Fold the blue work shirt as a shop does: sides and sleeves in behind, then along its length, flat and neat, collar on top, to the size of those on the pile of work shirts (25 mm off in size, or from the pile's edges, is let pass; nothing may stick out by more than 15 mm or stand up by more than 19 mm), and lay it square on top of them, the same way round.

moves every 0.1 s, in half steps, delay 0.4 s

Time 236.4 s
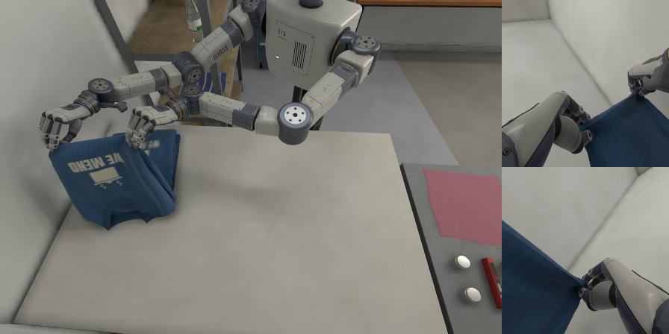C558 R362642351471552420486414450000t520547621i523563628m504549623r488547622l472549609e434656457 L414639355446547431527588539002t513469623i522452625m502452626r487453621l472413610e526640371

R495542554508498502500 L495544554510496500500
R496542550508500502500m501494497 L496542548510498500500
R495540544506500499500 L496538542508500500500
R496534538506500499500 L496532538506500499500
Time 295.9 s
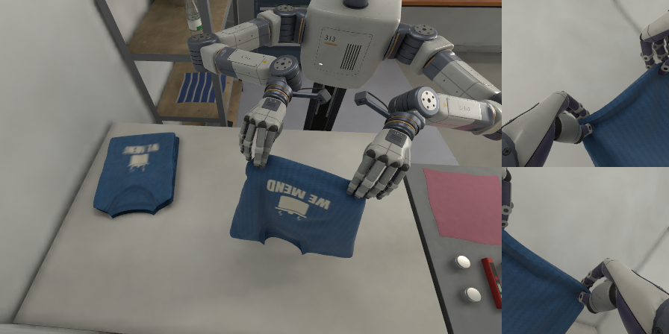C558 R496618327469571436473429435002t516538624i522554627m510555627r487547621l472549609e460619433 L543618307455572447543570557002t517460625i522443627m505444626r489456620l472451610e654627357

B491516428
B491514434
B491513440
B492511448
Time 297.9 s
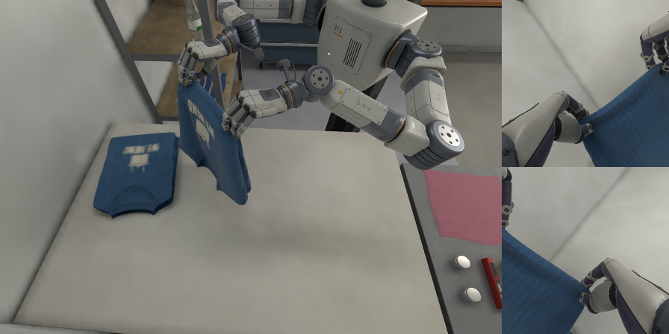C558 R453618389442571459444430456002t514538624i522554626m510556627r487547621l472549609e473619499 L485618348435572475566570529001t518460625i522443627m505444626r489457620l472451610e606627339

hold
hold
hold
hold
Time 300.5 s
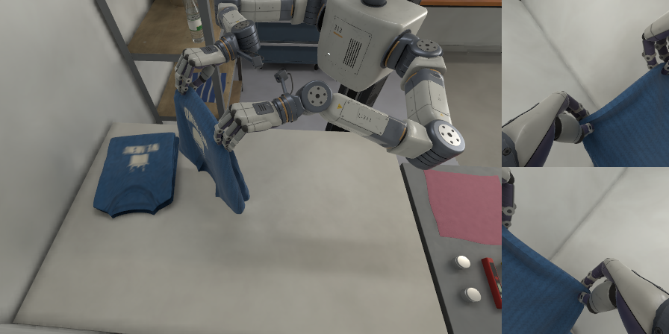C558 R452618381441571462442430458002t514538624i522554626m510556627r487547621l472549609e475619489 L480618338433572479567570525001t519460625i522443627m505444626r489457620l472451610e607626339

R495500444500506500500 L471496431498510502500
R496500450500506502500 L472496435498508502500
R495498454500506502500 L474498446500508502500
R495498462498506500500 L480502457500506500500
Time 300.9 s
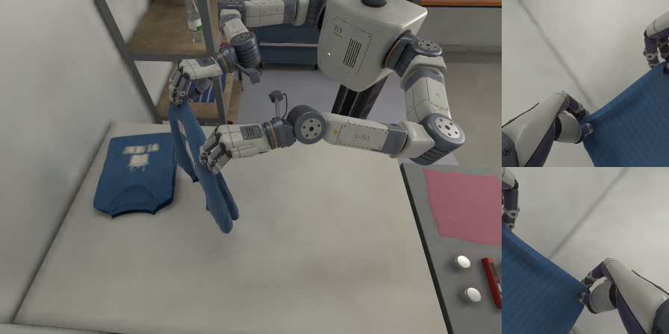C558 R450618368439571465440430462002t514538624i522554626m510556627r487547621l472549609e480617476 L474618323432572484569570520001t519460625i522443627m505445626r489457620l472451610e603621340

R498498471 L485500464498506502500
R498498479500502500500 L489498475
R499498485500502502500 L491500484
R500498492 L494500489
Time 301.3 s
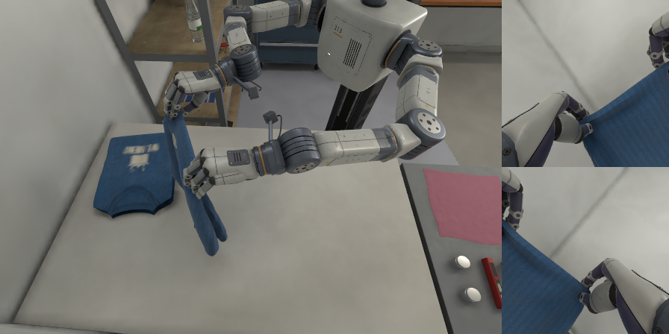C558 R449618357437571468439429465002t514538624i522554626m510556627r487547621l472549609e486617463 L468618309430571489569570515001t519460625i522443627m505445626r489457620l472451610e593622344

R499500496 L498500491500502500500
R500500498
L500498500
hold
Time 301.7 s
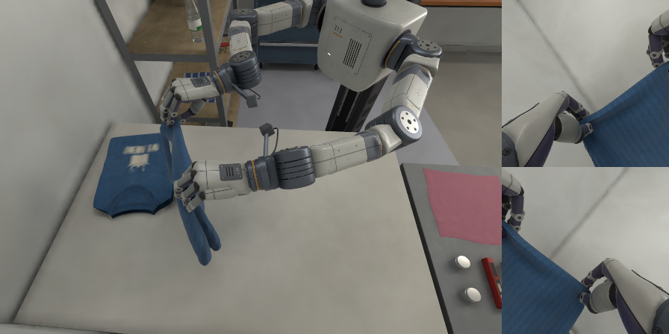C558 R448618352436571470438429467002t514538624i522554626m510556627r487547621l472549609e491616457 L465618303430570491569571513001t519460625i522443627m505445626r489457620l472451610e584623348

hold
hold
hold
hold
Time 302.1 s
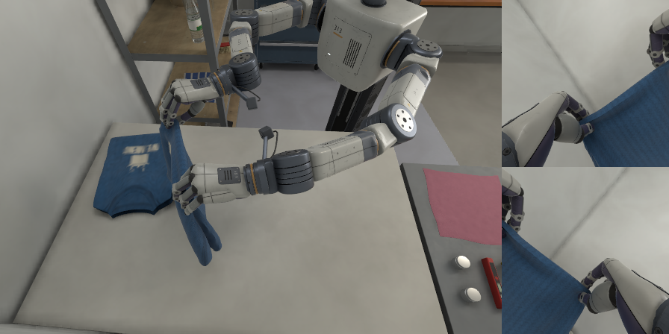C558 R448618351436570469438429467002t514538624i522554626m510556627r487547621l472549609e491617457 L464618302430570491569571512001t519460625i522443627m505445626r489457620l472451610e582623349

L502498498
hold
hold
hold
hold
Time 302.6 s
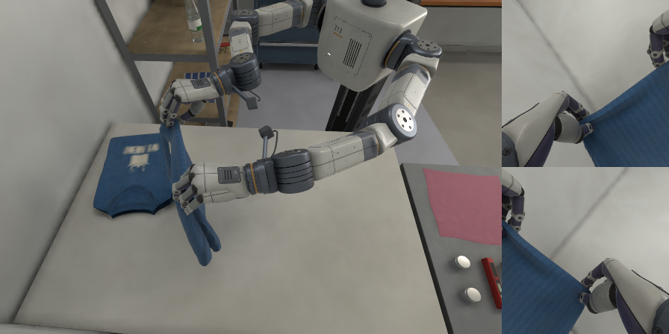C558 R448618351436570469438429467002t514538624i522554626m510556627r487547621l472549609e491617457 L464618302430570491569571512001t519460625i522443627m505445626r489457620l472451610e582623349

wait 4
R506506501 L506508501
R511516504 L509516504
R515520505 L516520503
R516520503e495504505 L515520505
R517522506 L517522506
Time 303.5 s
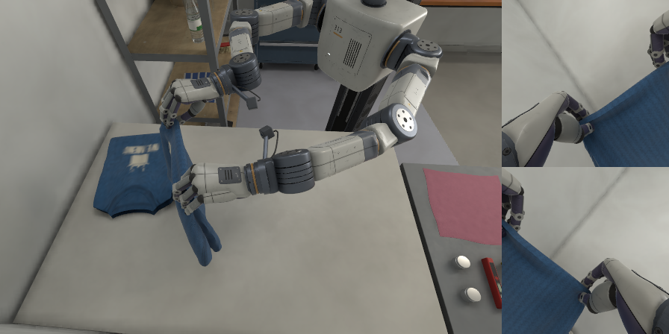C558 R448618351436570469438429467002t514538624i522554626m510556627r487547621l472549609e491617457 L465618302429570491569571512001t519460625i522443627m505445626r489457620l472451610e582623349

R519524508 L519526506
R521530508502500498500 L523530507
R523532507 L525532509500500498500
R529534508500500498500 L529534508e544514482
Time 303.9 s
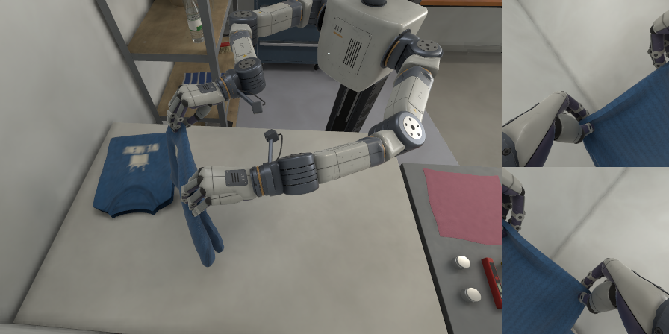C558 R452622352436570469438429467002t514538624i522554626m510556627r487547621l472549609e490618458 L468622303429570491569571512001t519460625i522443627m505445626r489457620l472451610e587626346

R533536511500500498500 L533538511500502498500e544514482
R536540511503500496500e496514507 L536540511500502498500e550518486
R540544512e497514505 L538544512501502496500e551520488
R542548515503498496500e497520505 L542548513501504496500e551516488
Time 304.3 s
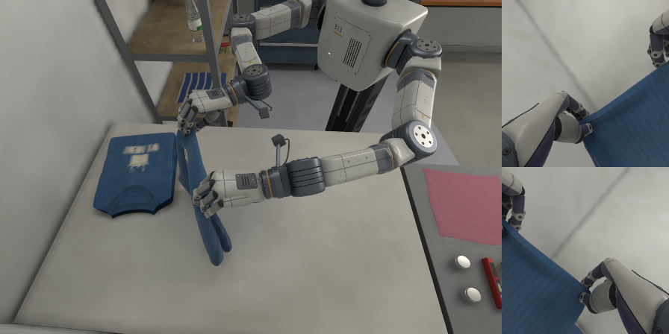C558 R457629353436571470437430466002t514538624i522554626m510556627r487547621l472549609e489621459 L472629305430571491570571513001t519460625i522443627m505445626r489457620l472451610e595630342

R546552515503498495500e497526504 L548552516501504496500e555520489
R550554516503498495500e500528502 L552554517501504496500e559522492
R554556517503498495500e502530498 L554554517501504496500
R556558517e502528500 L556558517501504496500
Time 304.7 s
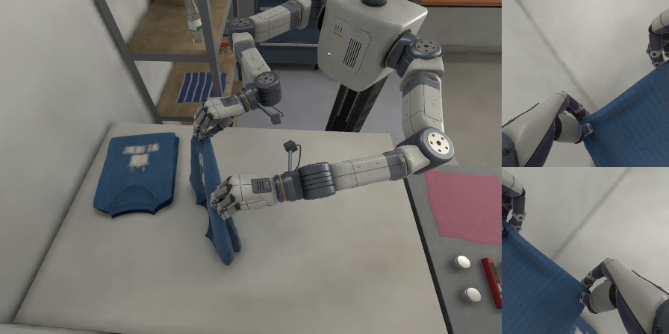C558 R465638356438572470436431465002t514538624i522554626m510556627r487547621l472549609e488625460 L480638307431572492571569512001t519460625i522443627m505445626r489457620l472451610e606634339

R558562518503500495500 L558562518501504494500
R558564518503500495500 L558564518
R559566520503498495500 L560564518501502496500
R559566520e511534494 L559566520501504496500
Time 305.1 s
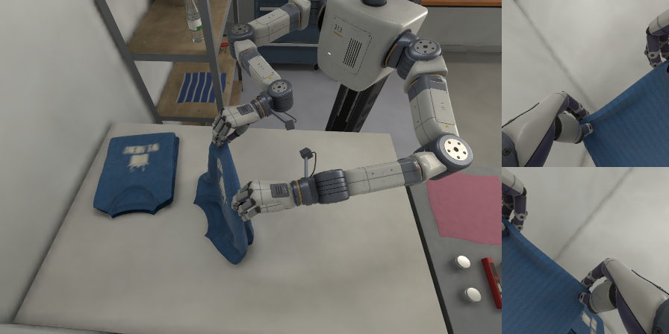C558 R477652360441575471434434463002t514538624i522554626m510556627r487547621l472549609e488633460 L493652312433574494574567510001t519460625i522443627m505445626r489457620l472451610e622639337

R559566520503498496500 L559566520501504496500
R556564517503500496500 L558564518501502496500
R558566518503500496500 L558566518501502496500
R556560517503498496500e518532489 L554560517501504496500
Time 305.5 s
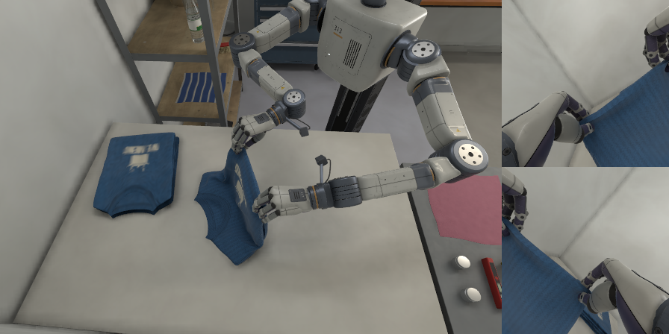C558 R489664364444578471433437461002t514538624i522554626m510556627r487547621l472549609e489639460 L505664315435576496576565509001t519460625i522443627m505445626r489457620l472451610e632643338

R554558517503498496500 L554558517
R552552517503500496500 L552554517499502496500
R552548517503500495500 L550550516499502496500
R548544516 L546544515
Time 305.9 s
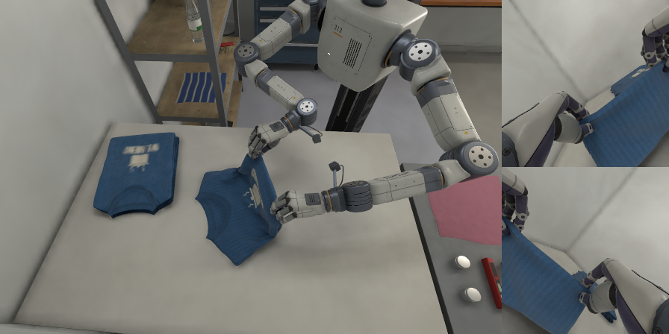C558 R501678368446579472432439460002t514538624i522554626m510556627r487547621l472549609e493648458 L517678319437578497577563508001t519460625i522443627m505445626r489457620l472451610e644649341

R544542515503498496500 L546542515501502496500
R540538512 L542538513501504496500
R536534511501498496500e524544505 L536534511
R534530511e527554509 L534532511500502498500
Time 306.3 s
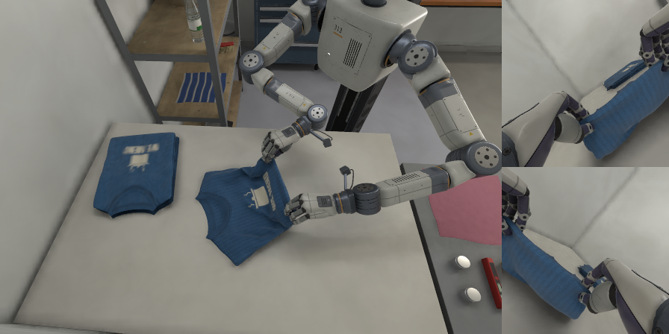C558 R513690372448581473430442458002t514538624i522554626m510556627r487547621l472549609e498655456 L529690323439579498579561507001t519460625i522443627m505445626r489457619l472451610e654654345

R533526511502500498500e527550509 L531526510501502496500
R529524510502500498500e527546509 L529524510
R525522509e524542513 L525522507
R523520509500498498500e522536513 L523520507500502498500
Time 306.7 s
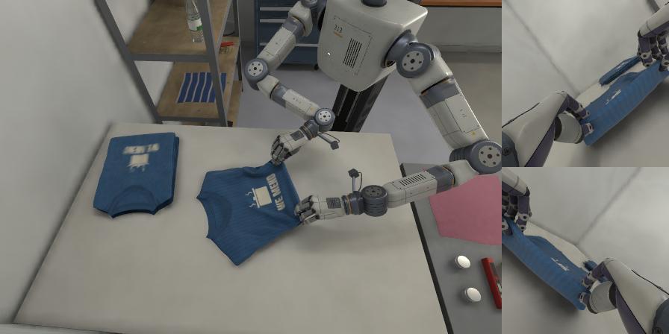C558 R521698374450583473429444457002t514538624i522554626m510555627r487547621l472549609e502663455 L537698326440580499580560505001t519460625i522443627m505445626r489457619l472451610e661658350

R521516506e518528510 L521518506
R519514506500500498500e517524508 L519516506
R517514506e517522506 L517514506500500498500
Re509512504 L509508504
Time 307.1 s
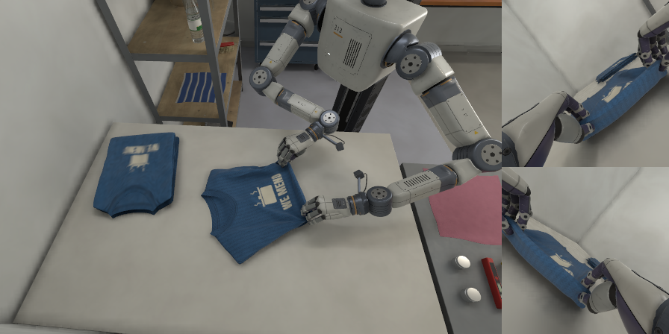C558 R528703377451584474429445456002t514538624i522554626m510555627r487547621l472549609e509674458 L544703328442581500581558505001t519460625i522443627m505445626r489457619l472451610e666660353

hold
R500500500 L500500500
hold
hold
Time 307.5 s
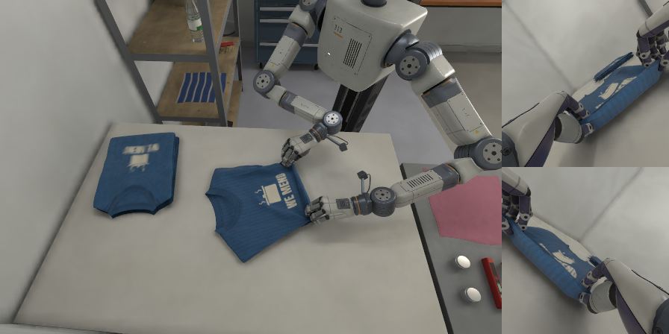C558 R531706378452584474429446456002t514538624i522554626m510555627r487547621l472549609e512679460 L547706329443582500582557505001t519460625i522443627m505445626r489457619l472451610e669660355

R502498500t506538479i497476488m495485492r500501500l500501500e501506504 L502498500t502460478i497526488m500513494
R502496500t504523489i498490495m495494495r499510502l498509502e505510507 L502494500t499477488i498513494m499502497r499490502l498492502
R502494502t502494500i499513500m497513499r498524502l497523503e507512507 L502492500t496508499i499490499m498484500r498472504l497478502
R502492502t502473501i500529500m499525499r500531500l499530501e507512507 L502492500t496529500i499479499m499479500r498463502l500470500
R502492500t502469501i500523499m500522499r501521499l501522499e507512506 L502494500t497532500i500475498m500476499r500473500
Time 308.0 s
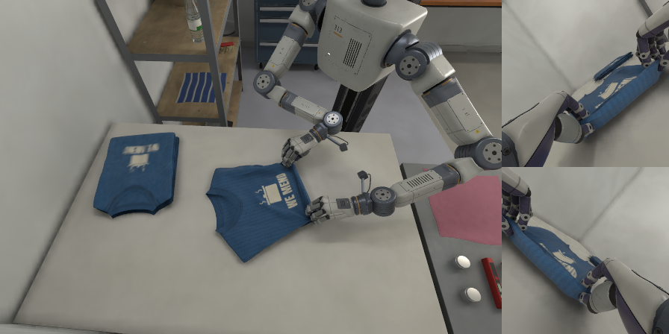C558 R531706378452584474429446456002t514538624i522554626m509555627r487547621l472549609e513679460 L547706329443582500582557505001t519460625i522443627m505445626r489457619l472451610e669660355

R502492500t500478500i500517498m500515499r502510499l502510498e507510506 L502492500i500482499m500485499r501489499l502488498
R502488500t500493500i500505499r501506499l502507498e507510506 L500488500t500507499i500493499m500493499r501495499l502493498
R500484500e505508503 L498482500i500499500m500499500
R498478498t500501500e502500498 L498476500t500498500
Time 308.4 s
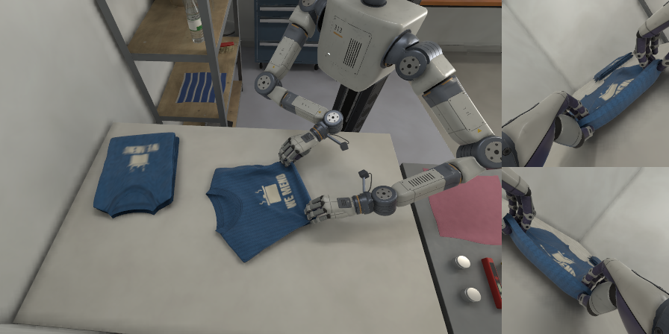C558 R532704378452584474429446456036t515523625i521574627m504574626r486575623l470576612e514682461 L548705329443582500582557505034t515477625i521428626m504427626r487425623l470425611e670659355

R498476498 L498472500l500499500
R496472499 L496468499
R494468499 L492466498e498470487
R492466498 L490468498e495472487
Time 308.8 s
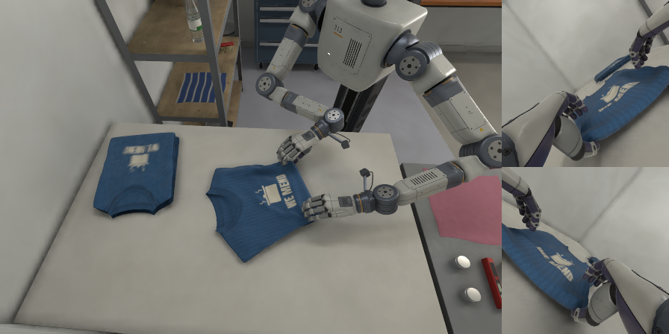C558 R532702378452584474429446456058t515510625i521583625m504583625r488582622l472585609e515683462 L548702329443582500582557505059t515490624i521417625m504417625r488417622l472416609e670657354

R488468498 L489468496500500498500
R485472495503502495500e487482491 L485472495502498492500
R483476494504504489500e488478489 L482476490501494486500
R477478493505506485500e484474489 L477476485502490482500e472464478
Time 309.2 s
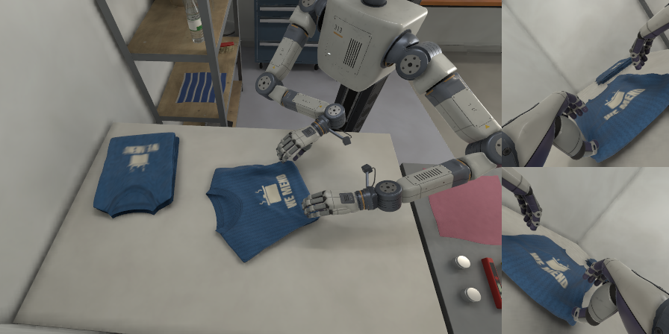C558 R531696378452584474429446456057t515511625i521583625m504583625r488583621l472585609e515681461 L547695329443582500582557505057t515489624i521417625m504417625r488417621l472415609e670651352

R469478494506508483500e478468487 L474476478504490480500e467484481
R458478494508510481500e471462490 L468478469504490478500e457498479
R453478492508510479500e469460494 L462478458502488478500
R447482491508510481500e468458498 L458480455502488478500
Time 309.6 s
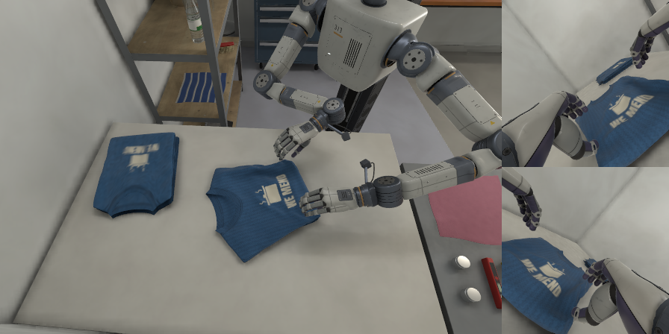C558 R528690377455586476426450456057t515511625i521583625m504583625r488583621l472585609e512678459 L544690328448585500585552506057t515489624i521417625m504417625r488417621l472415609e667643347

R443484490508510481500e473468503 L457482452502488478500
R440486492508508481500 L453486450502488480500
R440488492506508483500 L453490448502490482500
R440490492505508485500 L455490448502492482500
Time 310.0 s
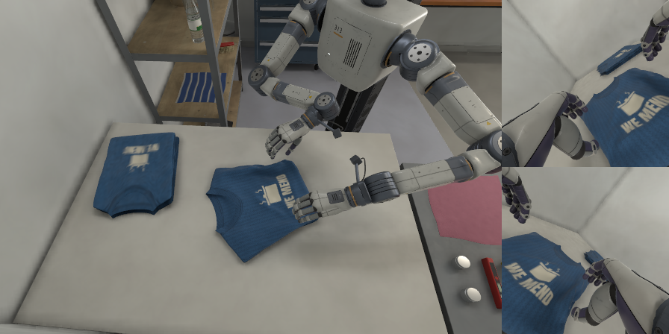C558 R521685376467593484417463459057t515511625i521583625m504583625r488583621l472585609e507670457 L538685321462592498591538514057t515489624i521417625m504417625r488417621l472415609e658642343

R442494492505506487500 L459492451501492484500
R448496494504506489500 L462496456498494487500
R454496495504506491500 L466498458498494489500
R460496494502504492500 L473498464500494490500
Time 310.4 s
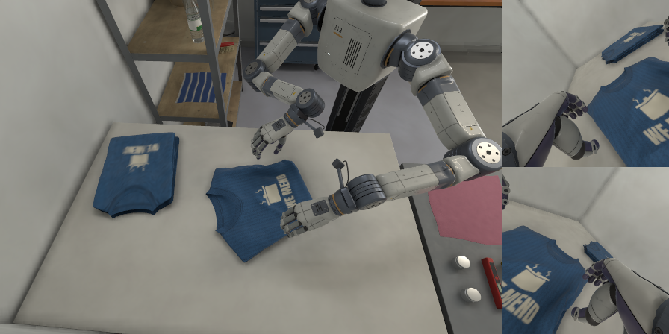C558 R507682374480598492409479464057t515511625i521583625m504583625r488583621l472585609e501664458 L527682309478598498595522524057t515489624i521417625m504417625r488417621l472415609e637644338

R464498497502502492500 L476498469502496492500
R470498498501502494500 L477498473499498494500
R474500497503504495500e492486500 L480500478499496494500
R482500498 L489500485
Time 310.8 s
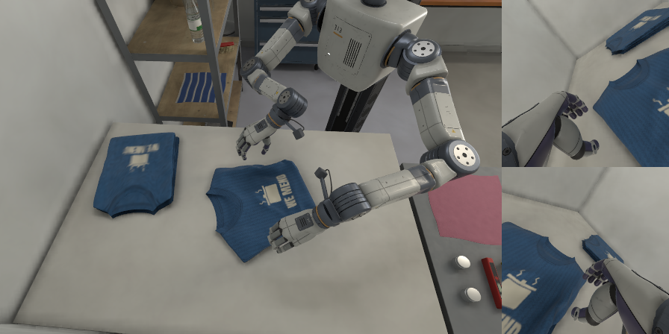C558 R497681373488599496407487467057t515511625i521583625m504583625r488583621l472585609e500663458 L520681300487599498595513527057t515489624i521417625m504417625r488417621l472415609e626644338

hold
hold
hold
hold
